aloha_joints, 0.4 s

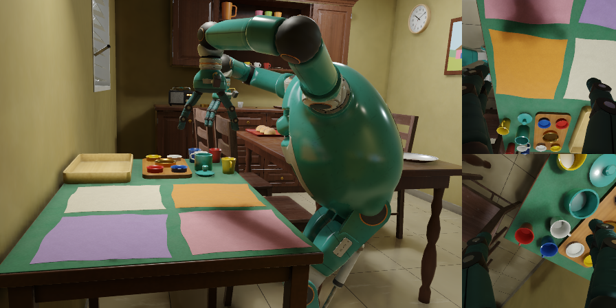R joints 104 82 -59 129 106 -95 23, 386 -215 963, 1 -1 -100, 63 77 0, 126, tips 0 -75 146, 12 74 147, -12 74 147. L joints 117 98 -73 124 -68 94 69, 393 297 1002, 0 0 -100, 96 26 0, 126, tips 0 75 145, 12 -74 147, -12 -74 147. Torso joints 404. Base. Camera 306 1333 1105, 2 -98 -17, -100 -3 4
[2.033, 1.713, -1.278, 2.170, -1.191, 1.632, 1.206, 1.00, 0.000, 0.075, 0.145, 0.012, -0.074, 0.147, -0.012, -0.074, 0.147, 1.809, 1.429, -1.034, 2.260, 1.843, -1.656, 0.398, 1.00, 0.000, -0.075, 0.146, 0.012, 0.074, 0.147, -0.012, 0.074, 0.147, 0.404, 0.000, 0.000, 0.000]

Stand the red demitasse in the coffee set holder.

[2.033, 1.715, -1.278, 2.170, -1.191, 1.631, 1.204, 1.00, 0.000, 0.075, 0.145, 0.012, -0.074, 0.147, -0.012, -0.074, 0.147, 1.810, 1.428, -1.034, 2.260, 1.843, -1.657, 0.400, 1.00, 0.000, -0.075, 0.146, 0.012, 0.074, 0.147, -0.012, 0.074, 0.147, 0.404, 0.003, -0.006, -0.001]
